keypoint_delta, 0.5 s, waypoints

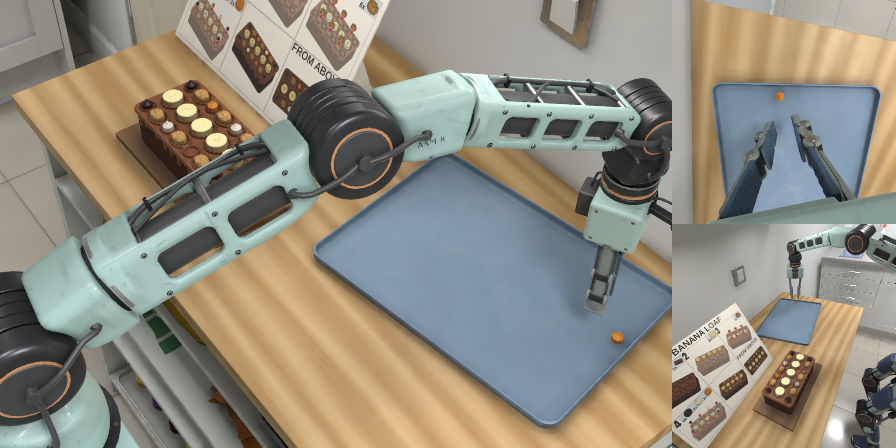R 339 982 824, 2 100 -1, -47 0 -88, 26. Base. Camera 1066, 0 72 69, 100 0 0

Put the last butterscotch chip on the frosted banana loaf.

R528521485503499498501500499 B500500500
